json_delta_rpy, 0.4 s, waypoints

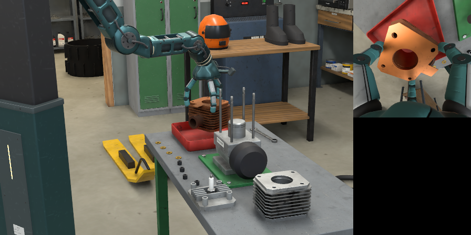R 549 -186 137, -1 0 -100, -99 17 1, 124, tips 0 -73 153, 60 34 153, -60 35 153. Base. Camera -1030 -1163 664, 78 55 -30, 57 -82 -3

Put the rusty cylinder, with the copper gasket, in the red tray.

{"arm": {"position": {"x": 0.1, "y": -0.3, "z": -29.7}, "rotation": {"roll": -0.2, "pitch": -0.5, "yaw": -0.1}, "grip": 0.74, "thumb": {"thumb_x": 0.0, "thumb_y": 47.3, "thumb_z": -4.1}, "index": {"index_x": -58.0, "index_y": -33.6, "index_z": -15.5}, "middle": {"middle_x": 58.8, "middle_y": -33.7, "middle_z": -14.7}}}
